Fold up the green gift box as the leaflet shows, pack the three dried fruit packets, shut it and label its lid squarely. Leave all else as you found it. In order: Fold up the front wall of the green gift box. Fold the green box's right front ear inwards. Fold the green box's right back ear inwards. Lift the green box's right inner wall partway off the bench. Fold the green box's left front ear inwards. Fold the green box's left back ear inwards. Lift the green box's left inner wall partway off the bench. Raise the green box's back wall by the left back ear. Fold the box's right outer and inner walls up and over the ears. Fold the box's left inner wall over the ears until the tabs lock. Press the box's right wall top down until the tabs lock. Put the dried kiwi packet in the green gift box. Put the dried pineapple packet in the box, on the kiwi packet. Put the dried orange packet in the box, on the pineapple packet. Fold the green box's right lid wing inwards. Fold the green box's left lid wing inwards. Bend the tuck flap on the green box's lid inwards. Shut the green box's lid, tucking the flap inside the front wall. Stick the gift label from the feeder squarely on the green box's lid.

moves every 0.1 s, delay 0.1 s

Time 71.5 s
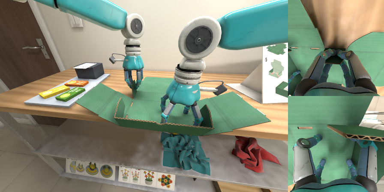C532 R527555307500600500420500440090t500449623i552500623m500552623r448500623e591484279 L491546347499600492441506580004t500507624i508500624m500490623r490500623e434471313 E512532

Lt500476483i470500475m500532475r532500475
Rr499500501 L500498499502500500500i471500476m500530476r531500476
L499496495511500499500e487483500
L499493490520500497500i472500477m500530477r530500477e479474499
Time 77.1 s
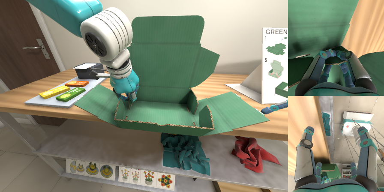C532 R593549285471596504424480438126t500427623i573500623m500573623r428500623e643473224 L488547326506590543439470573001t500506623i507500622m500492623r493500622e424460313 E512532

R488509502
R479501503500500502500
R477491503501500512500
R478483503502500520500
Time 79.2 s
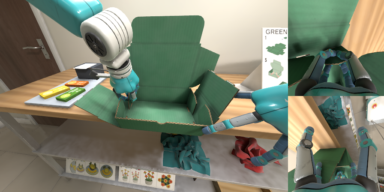C532 R553544290489589544403499476126t500427623i573500623m500573623r428500623e629494247 L488547326506590543439470573001t500506623i507500622m500492623r493500622e424460313 E512532

Rr497500499
R499499501500501499500t500509500i491500500m500491500r507500499 L500508499500501501500
R498498502501502499500t500512500i487500500m500488500r511500500 L500511497504501500500
R497498502t500511500i488500500m500488500r511500500 L500512497505500500500
R497499502501502500500t500508500i489500500m500488500r511500500 L500511498502500500500
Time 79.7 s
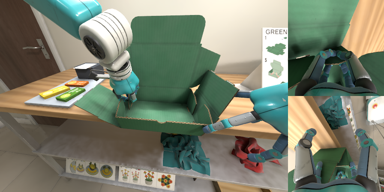C532 R553543291490589545402500478114t500437624i562500623m500565623r437500624e628494249 L488547326507587548439466571001t500506623i506500622m500492623r493500622e425461313 E512532

R497499502502502500500t500506500i495500500m500489500r510500500
R496499502502502500500t500505500i495500500m500494500r504500500
R496498502501502500500t500505500i496500500m500494501r504500500
R497498502501502500500t500498500i493500500m500493501r506500500
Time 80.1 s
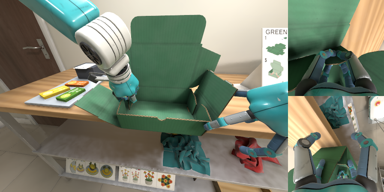C532 R551543291491588548402501481097t500445624i554500623m500556623r445500623e626496250 L488547326507586550438464570001t500506623i506500622m500492623r493500622e425462313 E512532

R497498503502502500500t500508500i480500499m500480499r520500499
R496499502502503500500t500520499i467500494m500466494r533500494
R496499502502503500500t500524497i471500493m500468493r530500493
R497499502502503500500t500494500i516500501m500515501r483500501
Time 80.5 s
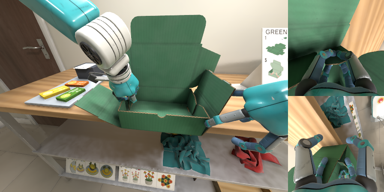C532 R550543292493586550401501485059t500459623i529500621m500531621r470500621e624498252 L488547326507586550438464570001t500506623i506500622m500492623r493500622e425462313 E512532

R497499502502503500500t500485500m500531503r467500503
R496498503503503500500m500535501r463500501
R495498503503502500500m500532499r476500497
R494498504502502501500m500532497r486500497
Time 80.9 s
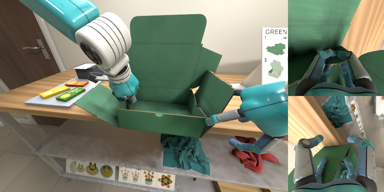C532 R549542292496584553401502489075t500449623i549500623m500538623r443500623e623499253 L488547326507586550438464570001t500506623i507500622m500492623r493500622e424462313 E512532

R494499505502502501500m500534496r494500498
Rm500535495r499500499
Rm500536494r503500500
Rm500537494r506500501
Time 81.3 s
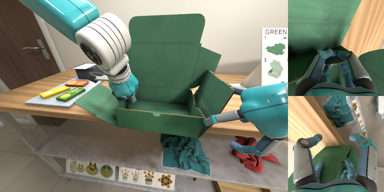C532 R549542292496584555400502490081t500448623i551500623m500543623r436500621e623500253 L487547327507586551438464570001t500507623i507500622m500492623r493500622e424462313 E512532

Rm500537493r507500501
Rm500536493r508500502
Rm500535492r508500502
Rr507500501
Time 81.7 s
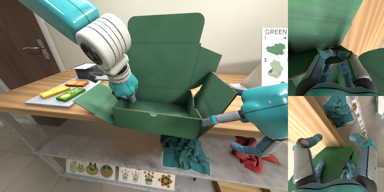C532 R549542292495583555401501489100t500448623i551500623m500562622r444500623e622500253 L487547327507586551438464569001t500507623i507500622m500492623r493500622e424462313 E512532

Rm500511495
Rm500498500r502500500
Rm500490503
Rm500486505
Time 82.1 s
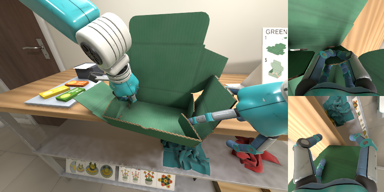C532 R548542293496583556400501491117t500448623i551500623m500578617r449500623e622500253 L488547326507586551438464570001t500507623i507500622m500492623r493500622e425462313 E512532

Rm500484504
Rm500484504
Rm500485502
Rm500487502r499500500
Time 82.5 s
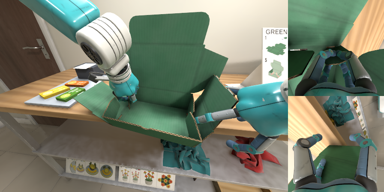C532 R548542293496583556400501491098t500448623i551500623m500560622r449500623e622500253 L488547326507586551438464570001t500507623i507500622m500492623r493500622e425462313 E512532

Rm500490501
Rm500493501
hold
hold
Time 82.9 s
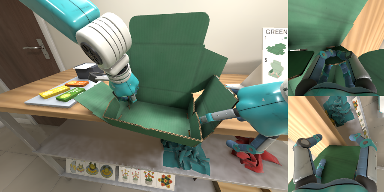C532 R548542293496583556400501491088t500448623i551500623m500549623r449500623e622500253 L488547326507586551438464570001t500507623i507500622m500492623r493500622e425462313 E512532

Rm500499500
hold
R501499499497498499500t500493500i508500500m500509500r492500500 L501510497
R502497495491496496500t500485500i516500500m500520500r481500499 L501509499
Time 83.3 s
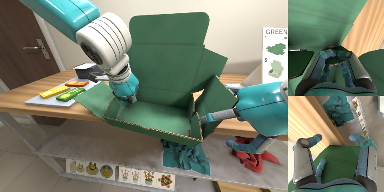C532 R548542292496583555400501491087t500448623i552500623m500548623r448500623e622500253 L488547326507586551438464570001t500507623i507500622m500492623r493500622e425462313 E512532

R504496491486494495500t500481501i520500500m500527499r474500498
R504497490484492496500t500487500m500524496r476500495 L500509500
R504498490484491498500m500509498r485500495
R502498490486492498500t500498499m500501499
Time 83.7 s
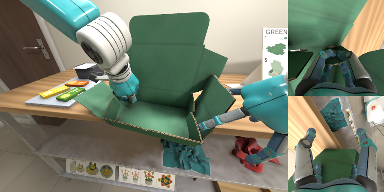C532 R550541288497593537402504481126t500429624i572500623m500578622r421500621e623494256 L488547327507586550438465570001t500507623i507500622m500492623r493500622e424462313 E512532

R501499488490493497500t500499500m500497501r498500499
R498500485493496498500m500499499r501500500
R495501484495500499500m500500499r504500502
R491501484497503500500m500502498r505500502
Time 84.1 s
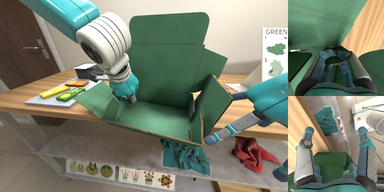C532 R550541282497597523404503473126t500427623i573500623m500570625r419500620e622493257 L488547327507586550438465570001t500507623i507500622m500492623r493500622e424462313 E512532

R489502485499507501500m500503498r505500502
R488502488501512502500m500504497r505500501
R487502491502515503500m500504497r504500501
R487501494502517502500m500504497
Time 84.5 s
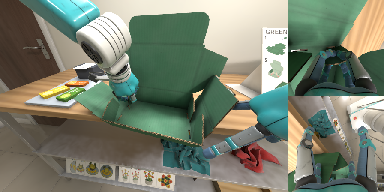C532 R545542276498597523401501487126t500427623i573500623m500569626r426500622e617498260 L488547327507586550438465570001t500507623i507500622m500492623r493500622e424461313 E512532

R488501497503517502500m500504497r501500500e482508511
R488501500504516502500m500504497e484500513
R490501502506514502500m500504497e485495513
R494500505509511501500m500504497e488492512
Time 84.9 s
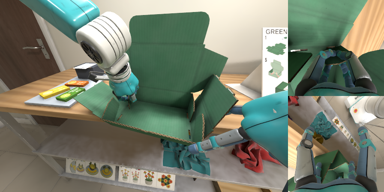C532 R539543274501596529401498512126t500427623i573500623m500569626r428500623e610499265 L488547327507586550438465570001t500507623i507500622m500492623r493500622e424461313 E512532

R498500508510507499500m500505496r500500501e491492510
R501501510511504499500m500505495e494496505
R502501510510502499500m500505495
R502500509508501499500m500505495
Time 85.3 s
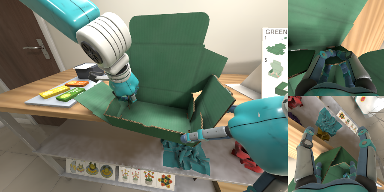C532 R539544278505590543402496521126t500427623i573500623m500570624r427500623e607497268 L488547327507586550438465570001t500507623i507500622m500492623r493500622e425461313 E512532

R501499508505501499500 L501509499498501501500
R500498506m500506497
Rm500507498 L501509499
hold
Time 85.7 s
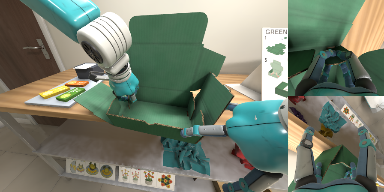C532 R539544280507587548402496521126t500427623i573500623m500570622r428500624e607497268 L488547327507587550439465570001t500507623i507500622m500492623r493500622e425461313 E512532

R500499502m500506499
R502499503501500500500m500505499r499500499
R506500506501497501500 L501509500
R508499509501495501500m500504499 L501510501
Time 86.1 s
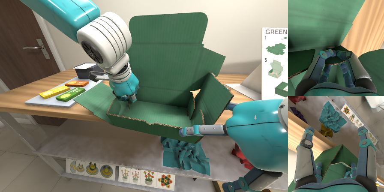C532 R540544280506587549402496520126t500427623i573500623m500574622r428500623e609496267 L488547327507587550438465570001t500507623i507500622m500492623r493500622e425461313 E512532

R508499510501495500500m500502500
R507499511500496500500
R507499511499496500500m500499501
R507498512500496499500m500499501
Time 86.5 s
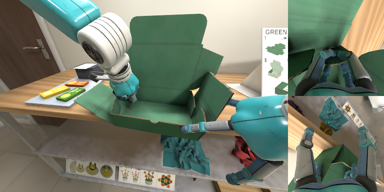C532 R543544284502586550401495513126t500427623i573500623m500576622r428500623e614493265 L488547327507586550438464570001t500507623i507500622m500492623r493500622e425462313 E512532

R507499512500496499500m500498501r499500500
R506499512499496500500m500498501
R506499512499496500500m500498501
R505499510500497499500m500498501
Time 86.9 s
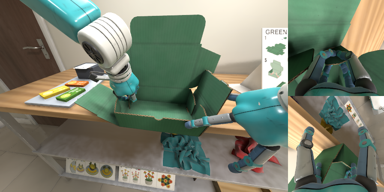C532 R546543289499587550400496506126t500427623i573500623m500575623r427500623e619489262 L488547327507586550438464570001t500507623i507500622m500492623r493500622e425462313 E512532

R503499506m500497501
hold
hold
R499501501502502501500t500503500i496500500m500495500r502500500
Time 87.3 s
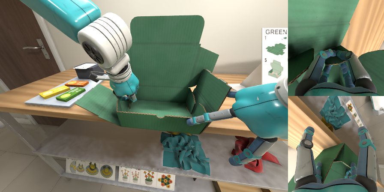C532 R547543290499587550400496504126t500427623i573500623m500574623r428500623e620488261 L488547327507586550438464570001t500507623i507500622m500492623r493500622e425462313 E512532

R498501500504504502500t500512500i488500500m500487500r511500500
R498500501504502501500i489500500r511500500
R499499503503500499500t500509499i490500499m500487500r510500499
R500498503502499498500t500506499i490500499m500486500r510500499
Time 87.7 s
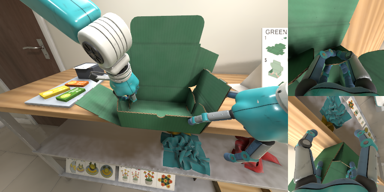C532 R546543290499584554400495506113t500439624i561500624m500565622r438500624e619490261 L488547327507586550438464570001t500507623i507500622m500492623r493500622e425462313 E512532

R500498504502498498500t500506500i496500500m500493501r509500500
R499498504502498498500t500505500i495500500m500493501r505500500
R499498504502498498500t500502500i498500500m500496501r502500500
R498498504502498497500t500501501i487500500m500485501r512500500
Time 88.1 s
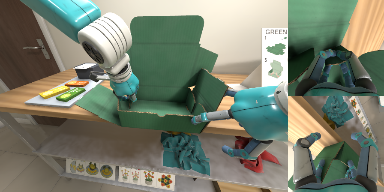C532 R546543291499582557400497503099t500446623i554500623m500557623r446500623e618490262 L488547327507586550439464570001t500507623i507500622m500492623r493500622e425462313 E512532

R498498504502498497500t500512501i473500497m500470498r527500497
R499499504502498497500t500524497i462500491m500458491r539500491
R500499504502498497500t500500499i509500500m500504500r492500500
R500499503502498498500m500520501r477500502
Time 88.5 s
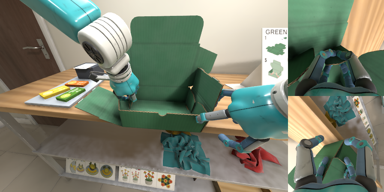C532 R546542292501581559400501499053t500462623i525500619m500529620r473500620e617489263 L488547327507586550438464570001t500507623i507500622m500492623r493500622e425462313 E512532

R499499503m500530502r468500502
Rt500495500i511500500m500522499r477500499
Rm500514498r484500498
hold
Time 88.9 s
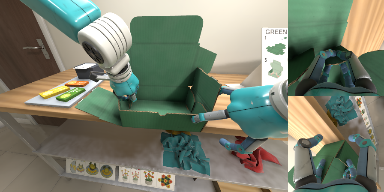C532 R546542293501580560400503498096t500449623i550500623m500558623r443500623e617489263 L488547327507586550438464570001t500507623i507500622m500492623r493500622e425462313 E512532

Rm500502500r496500499
Rm500498500r499500499
R499499500500500500500m500495501r501500500 L500510500497501501500
R499501497503503502500m500493501r503500500 L500509500494501501500
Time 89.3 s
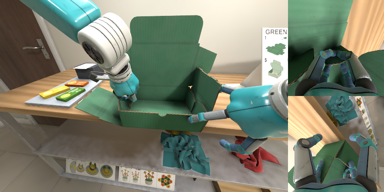C532 R545542293501580560400503498100t500448623i551500623m500562622r439500622e617489263 L488547327507586550438465570001t500507623i507500622m500492623r493500622e425461313 E512532

R500503493505506505500m500492501r504500500 L500509500491501501500
R501503491506507507500m500492501r506500500 L500509500493501501500
R501503492506506506500m500493501r506500501
R501502495504504504500r505500501 L500509499497501501500
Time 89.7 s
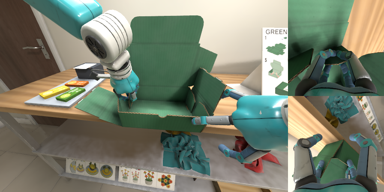C532 R546543290500574567400494507092t500448623i551500623m500553623r445500622e617496260 L488547327507589544439469572001t500506623i507500622m500492623r493500622e424461313 E512532

Rm500498500r505500501
hold
Rr503500500
hold
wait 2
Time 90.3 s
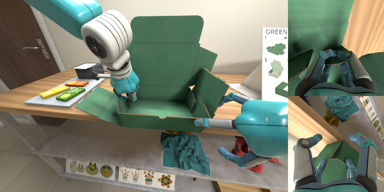C532 R546544289500573568401492508090t500448623i551500623m500552623r449500623e617497260 L488547327507589544439469573001t500506623i507500622m500492623r493500622e424460313 E512532

hold
R500500502
hold
hold
Rr500500501
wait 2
Rr499500500 L500507499502501500500
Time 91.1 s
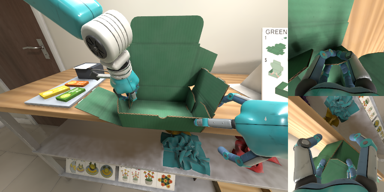C532 R546544289500573568401492508090t500448623i551500623m500551623r449500624e618497260 L488547327507589544439469573001t500506623i507500622m500492623r493500622e424460313 E512532

L500506499506500500500
R500500501 L501505499507500500500
L501504499507500500500
Rm500501500 L502503500504498500500
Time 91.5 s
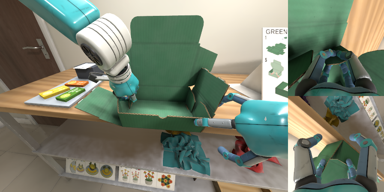C532 R546544289500573568401492508090t500448623i551500623m500551623r448500624e618497259 L488547327507583555438461568001t500507623i507500622m500492623r493500622e425462313 E512532

L503503500501494500500
Rr500500499 L504504500500492500500
L504504499499492500500e512504501
L504505499500492500500
